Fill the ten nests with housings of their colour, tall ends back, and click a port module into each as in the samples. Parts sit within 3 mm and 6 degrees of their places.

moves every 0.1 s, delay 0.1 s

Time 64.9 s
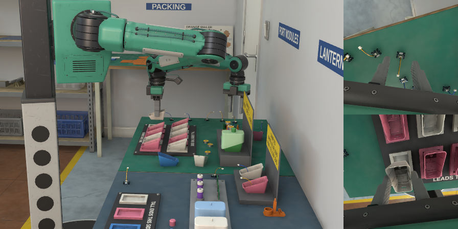C516 R488633712501600506495506400038e534551634 L574637739500600500588500452030e493574785

R499518500 L498517500
R499510500 L499510500
R499504500 L499505501
hold
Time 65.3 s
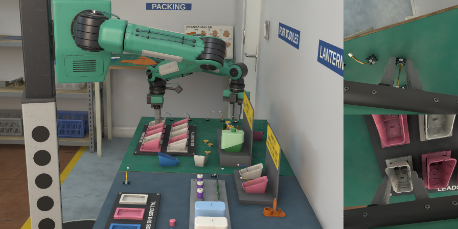C516 R489642712501600506495507400038e533556635 L574645738500600500588500452020e492577783

hold
hold
R499500500500500500515 L499498500500499500480
hold
hold
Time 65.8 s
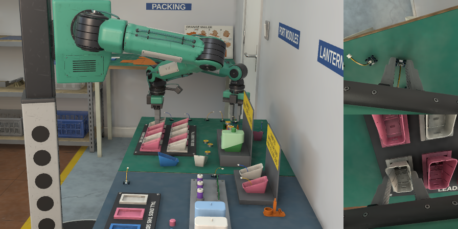C516 R489642712501600507495507400046e533556635 L574645738500600500588500452012e492577783

L498499499
R499494499
R499485499
R500476498500499499500 L499493500
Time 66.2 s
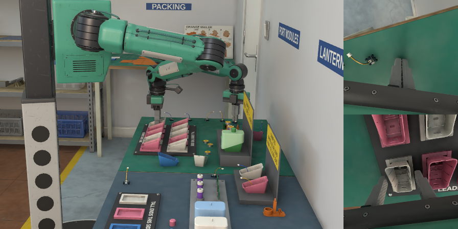C516 R489641712501600507495507400053e533556634 L574645738500600500588500452000e492577783

R501470495499497499500 L499483500
R503471487499493500500 L499472500
R508476475500488500500e501473469 L499463500500501499500
R513482462499483500500 L493461496500503500500
